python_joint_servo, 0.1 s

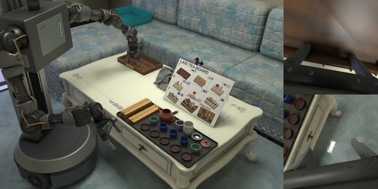R joints 19 16 -17 95 -60 -67 75, 558 -189 547, 47 14 -87, 13 -99 -9, 110. L joints 49 69 -111 44 -33 26 -36, 292 763 473, 0 0 -100, 88 -48 0, 109. Torso joints 545. Base. Camera 1032 -1146 1505, -28 79 -54, 94 33 0
right.servo_j([0.330, 0.277, -0.292, 1.662, -1.056, -1.169, 1.306])
right.gripper.move(0.110)
left.servo_j([0.855, 1.196, -1.941, 0.766, -0.571, 0.461, -0.625])
left.gripper.move(0.109)
torso.move(0.545)
base.move(0.000, 0.000, 0.000)

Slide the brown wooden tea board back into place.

right.servo_j([0.330, 0.275, -0.288, 1.664, -1.064, -1.171, 1.310])
left.servo_j([0.911, 1.228, -2.032, 0.867, -0.518, 0.421, -0.560])
